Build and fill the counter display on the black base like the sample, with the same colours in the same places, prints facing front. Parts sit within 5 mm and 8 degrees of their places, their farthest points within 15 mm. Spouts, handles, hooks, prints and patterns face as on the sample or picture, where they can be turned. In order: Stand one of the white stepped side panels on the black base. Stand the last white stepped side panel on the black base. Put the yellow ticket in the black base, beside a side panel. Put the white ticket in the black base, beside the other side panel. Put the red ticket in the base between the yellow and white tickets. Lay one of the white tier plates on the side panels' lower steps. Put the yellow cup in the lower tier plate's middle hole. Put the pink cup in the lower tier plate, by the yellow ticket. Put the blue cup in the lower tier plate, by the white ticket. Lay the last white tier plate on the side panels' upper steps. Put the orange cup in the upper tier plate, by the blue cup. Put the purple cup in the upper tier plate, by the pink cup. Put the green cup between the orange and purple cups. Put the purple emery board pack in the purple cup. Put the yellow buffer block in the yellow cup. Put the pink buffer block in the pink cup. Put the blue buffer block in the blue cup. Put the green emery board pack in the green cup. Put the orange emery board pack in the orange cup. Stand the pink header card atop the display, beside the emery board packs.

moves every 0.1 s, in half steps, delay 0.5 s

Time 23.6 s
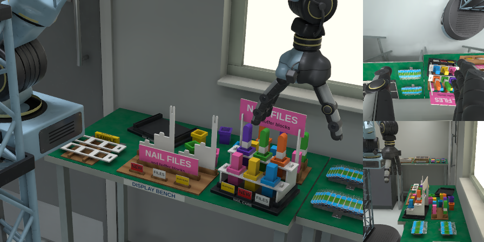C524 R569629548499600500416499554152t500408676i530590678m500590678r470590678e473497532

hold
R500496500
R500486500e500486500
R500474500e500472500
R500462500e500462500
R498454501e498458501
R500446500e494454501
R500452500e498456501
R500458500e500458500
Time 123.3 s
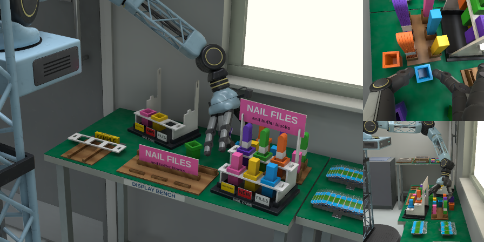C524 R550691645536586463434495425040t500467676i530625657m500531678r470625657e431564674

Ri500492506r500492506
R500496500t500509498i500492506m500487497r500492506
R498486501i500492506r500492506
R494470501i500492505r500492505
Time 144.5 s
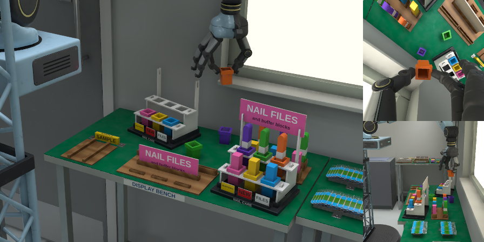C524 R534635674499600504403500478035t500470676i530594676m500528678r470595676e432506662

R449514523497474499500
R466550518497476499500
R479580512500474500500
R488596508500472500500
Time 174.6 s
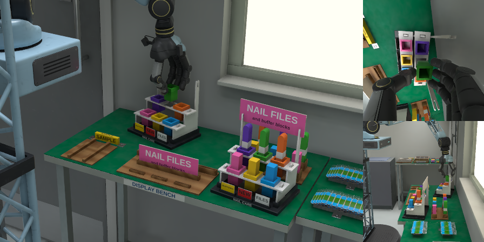C524 R495661692511599508567486573036t500472675i530525677m500531679r470524677e394525672

R502506499500500509500
R504510498500500504500t500505499
R506512499
R509512500t500504499i500501500m500493499r500501500
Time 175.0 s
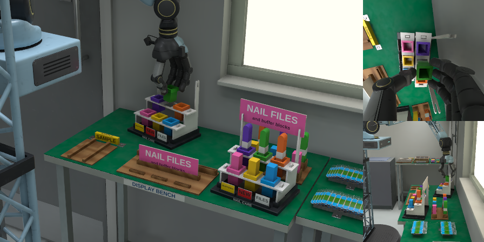C524 R495662691502600507568493573036t500472675i530524677m500531679r470523677e401526673

R507510501
R503510501t500503499
R496514500502500495500r500501500
R490520498502500486500
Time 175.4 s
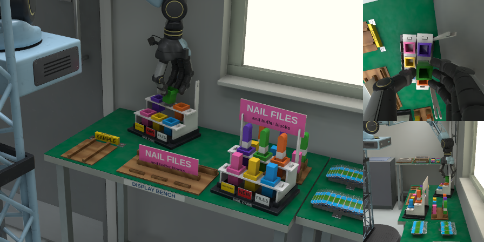C524 R495664691497600506569498573036t500472676i530524677m500531679r470523677e405528673

R488524497501500482500
R491528500500500485500t500505499
R496528500500500489500
R500522500r500499500
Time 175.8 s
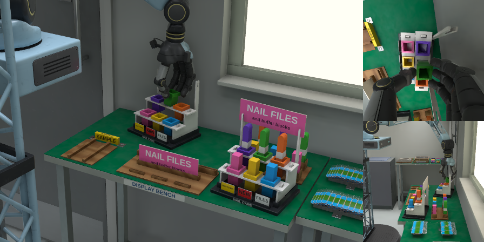C524 R496667692498600506569497572037t500471676i530525677m500531679r470524677e405529674

R497518499r500500501
Rt500506498i500499500m500493498
Rt500507498r500499501
Rm500493498
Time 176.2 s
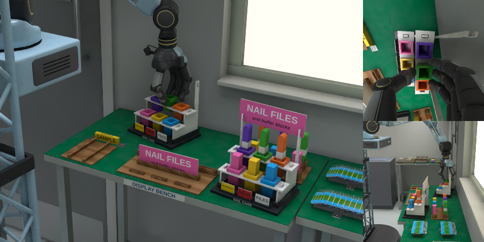C524 R495672691508599506568490573037t500471676i530525677m500531679r470524677e398533674

R499514498500500504500t500508498m500492498
hold
Ri500498500
R499508498
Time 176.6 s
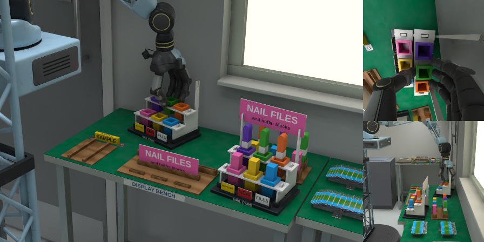C524 R495673691511599507568488573036t500471676i530525677m500530679r470524676e396533674

R499498498
R499486498499500503500e497496499
R500472500
R500464500500500500500t500506498i500500501m500493498
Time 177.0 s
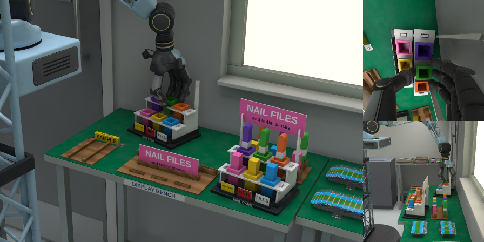C524 R495673691511599507568488573036t500471676i530525677m500530679r470524676e397533674

R502462499t500505498i500501500
R502466499t500504499m500493499r500501501
R501472502499500498500t500503499i500501500
R501480502
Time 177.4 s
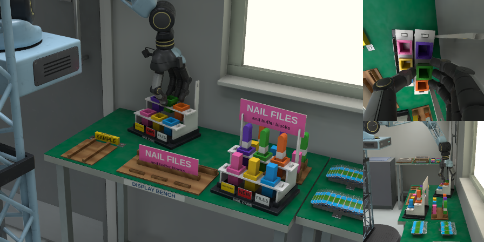C524 R494670691510599507568488573036t500472676i530524677m500531679r470523677e396532674

Rm500493498
Rt500503499i500501500
hold
hold
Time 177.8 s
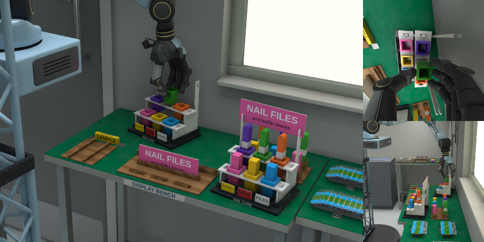C524 R495663691511599507568488573037t500472676i530524677m500531679r470524678e394527673

R499504498501500506500t500505499
R499506498500500515500t500506498i500499500m500493498r500499499
R502506499501502517500
R504506498500502515500
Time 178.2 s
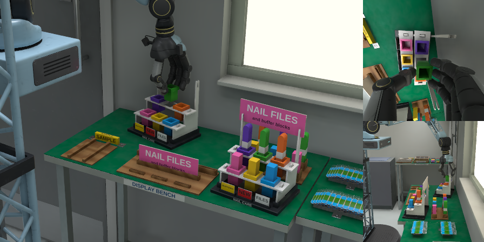C524 R495661692511599507568488573037t500471676i530525677m500531679r470524678e393526672

R502510499t500506499
R504514500t500507498i500499500m500492498r500499500
R506512499m500491498
R508510499
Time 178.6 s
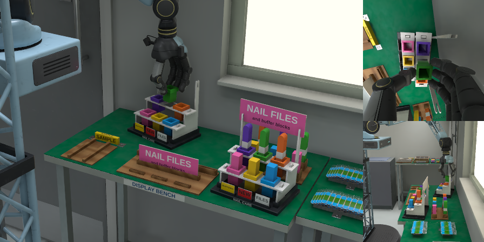C524 R495662691503600507569493572036t500471676i530525677m500531679r470523677e399526673

R506510499
R502510499t500506499m500492499
R494516501502500490500t500505499r500501500
R488522499502500481500
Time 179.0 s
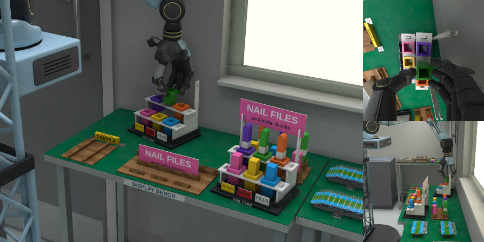C524 R495665691499600507569496572036t500472675i530524677m500531679r470523677e403528673

R488528497501500482500t500504499i500501500m500493498
R493528499499500487500t500503499
R498524501499500494500r500501500
R497520499r500502501
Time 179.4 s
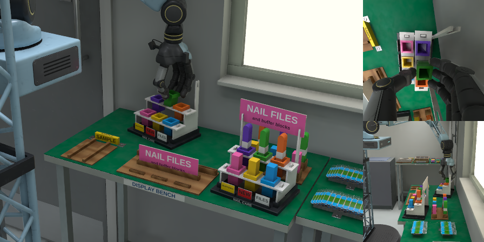C524 R496668691502600507569493572036t500472676i530524677m500531679r470523677e403529674

R497520499t500506499m500492498r500502502
Rt500508498i500498500r500500502
Rt500509498m500492498
hold
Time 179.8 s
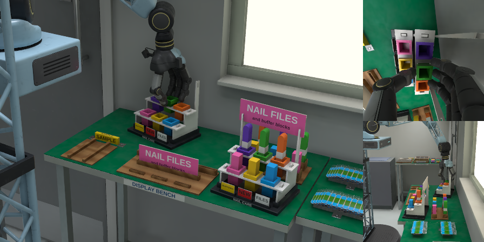C524 R495672691512599507568486572037t500471676i530525677m500531679r470522675e396533674

hold
R497506499500500504500t500507498i500499500
R499494498
R500480500499500503500
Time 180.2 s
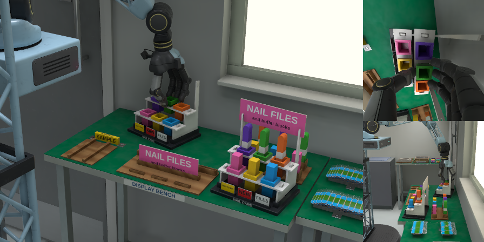C524 R495672691514599508568485572036t500471676i530524677m500531679r470522675e395533674

R500468500t500506499r500501501e489486496
R500462500t500505499i500501500m500493499e489480494
R500464500500500500500t500504499
R502470499t500503499i500502500m500494499r500502500
R502476499t500502499
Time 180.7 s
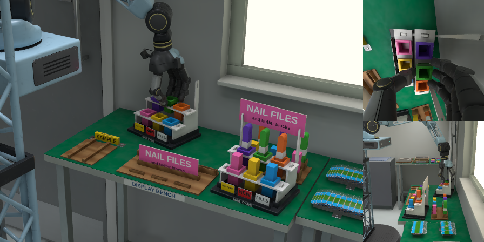C524 R495671691513599507568486572036t500472676i530524677m500531679r470523677e394532674

R501486502t500501499
R500494500499500498500t500502499
Rt500505498i500499500
Rt500508498i500498500m500493498r500498500
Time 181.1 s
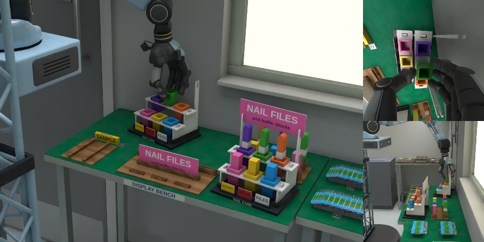C524 R494664691513599508568486572037t500472676i530525677m500531679r470523677e392527673

R500502500501500502500t500509498i500497500m500492498r500497500
R501502502501500506500
R503502501498500510500m500491498
R504504500496500515500t500505499i500500499m500492498r500500499
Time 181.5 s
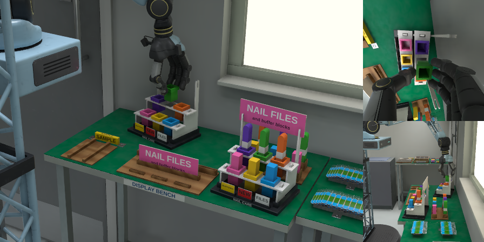C524 R495661691514599507568485572037t500470676i530526677m500530679r470525677e391526672

R503506501498498519500t500503499i500501500r500501500
R503504501499498516500t500502499i500502500m500493498r500502500
R502502499497500512500r500502501
R502508499499500507500m500494499
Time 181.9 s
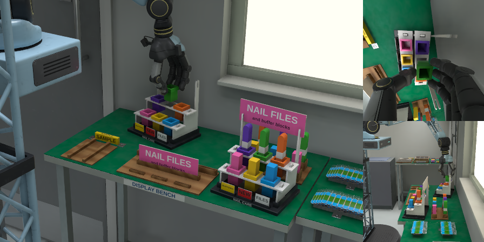C524 R494662692511599507568487572036t500472676i530524678m500531679r470523677e394526672

R504514500t500505499m500494499
R509512500501500502500t500507498i500499500m500493498r500499499
R509510500m500492498
R506510499
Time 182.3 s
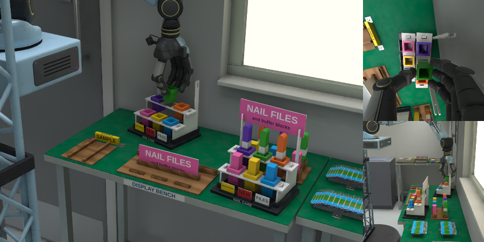C524 R495663692500600505568497573037t500471676i530524677m500531679r470523677e402527673

R500512500499500498500
R493516499500500489500
R488522499502500481500
R487522500504500480500
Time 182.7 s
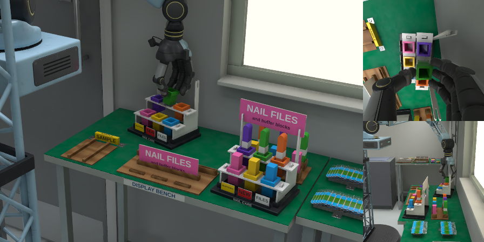C524 R496665692497600505568499573036t500471676i530525677m500531679r470524677e405529674

R491520500505500482500t500505499m500494499
R497516497507500486500t500502500m500498500
R498510496507500492500t500499500m500501500
R499506498505500496500i500501500r500501500
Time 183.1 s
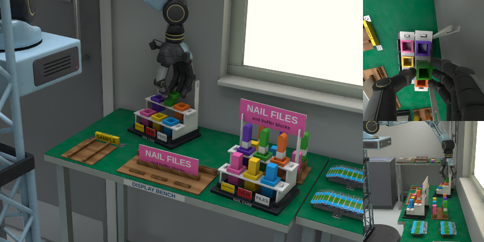C524 R496668692502600505568496573036t500471676i530524677m500531679r470523677e401531674

R502506499t500499500i500502500m500501500r500502500
R500506500t500499500
R500506500
R500508500i500502501r500502501
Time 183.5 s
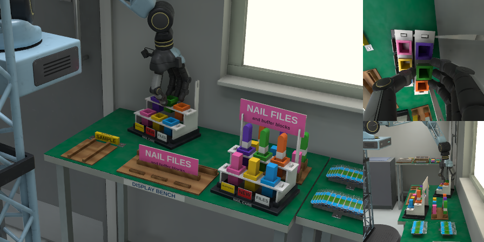C524 R494672691513599509567485572037t500471676i530524677m500531679r470523677e395532674

hold
Ri500503501r500503501
hold
hold
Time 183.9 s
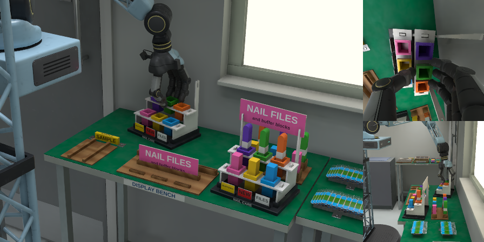C524 R495673691515598510567482572040t500470676i530525677m500533679r470524676e395532674

Ri500503501r500502501
hold
Ri500502501m500499499
Rm500499500
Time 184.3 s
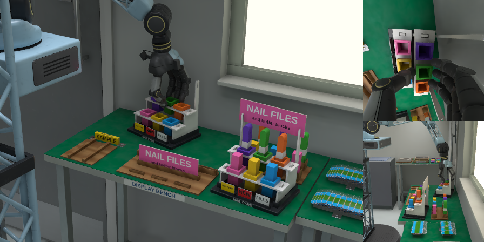C524 R495673691515598511567482572040t500469676i530526677m500533679r470525676e395532674

Rt500496500i500505501m500503500r500507502
R500504500t500493500i500507500m500505500r500513502
R500502500r500515503
R500498500m500502499r500511502
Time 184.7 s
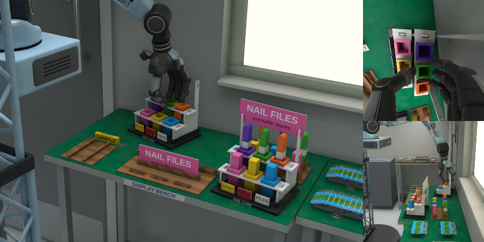C524 R495673691515598510567482572040t500469676i530528678m500532679r470525676e394532674

R500492500r500501500
R500492500r500497499
R500490500
R500486500
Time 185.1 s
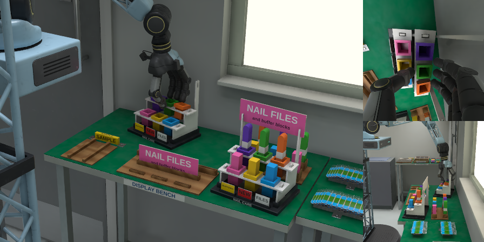C524 R494673691515598510567483572049t500464676i530535678m500536679r470538679e395533674

R502466499r500499500
R501444497
R508424494501506502500e490454487
R517410490502512504500e497448484
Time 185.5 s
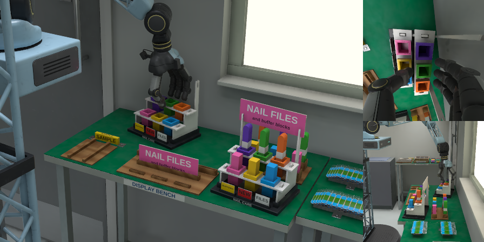C524 R494672691514598510567483572050t500462676i530535678m500536678r470537678e395531674

R533414481502518505500e517448484
R550424471506526508500e534454487
R567440463506532508500e556468492
R573458458506532508500e567476494
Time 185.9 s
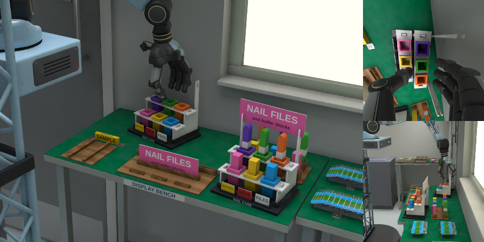C524 R495661691514598510568483571050t500462676i530535678m500536678r470536678e393524672

R570474460506528508500e568488495
R562482463507524506500e560494497
R545488473504516505500
R527492483503510503500
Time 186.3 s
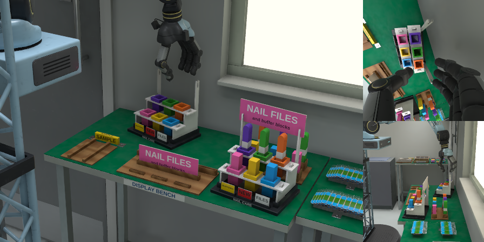C524 R505644685512599512581484557050t500462676i530535678m500536678r470536678e399514669

R514498492
R505500496500502500500
R500500500
hold
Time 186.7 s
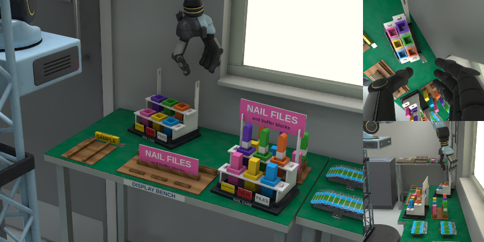C524 R518640678509599514590486541050t500462676i530535678m500536678r470536678e412512668

hold
Rt500495502i500508502m500504502r500507502
Rt500480505i500534503m500519504r500529504
Rt500464505i500560496m500535504r500565493
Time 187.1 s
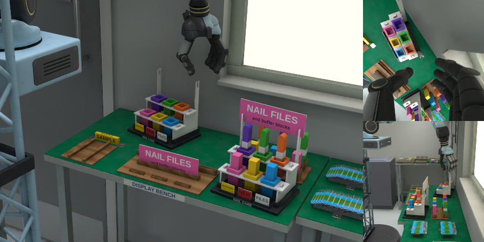C524 R519639676508599515591486539050t500462676i530535678m500536678r470536678e414512668

Rt500453499i500573482m500541500r500577479
Rt500460495i500549483m500537496r500552481
Rt500475494i500528485r500524487
Ri500515488r500512490
Rr500509493
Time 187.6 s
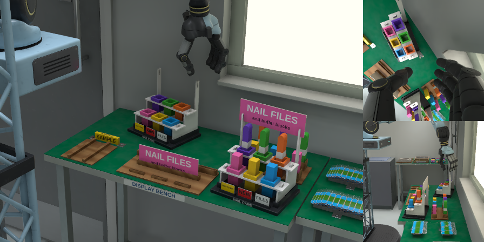C524 R519639677509599515591486539071t500453679i530555682m500547681r470553682e414512668

Rt500498499
R500496500t500503500m500497500
R501488497t500507500m500493500
R512480492t500509500m500490500
